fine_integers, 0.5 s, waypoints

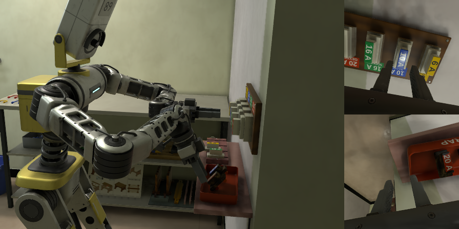R 482 -136 105, 47 0 -88, 0 100 1, 33. L 520 63 251, 100 -1 0, 1 100 0, 33. Camera 483 -1155 576, -9 96 -27, 99 10 2
48243,-13617,10459,82,26538,54,3269,51971,6256,25061,99,15738,-62,3266

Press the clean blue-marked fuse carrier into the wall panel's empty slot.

48262,-13631,10448,84,26537,52,3269,50253,6317,25046,74,15728,-32,3266
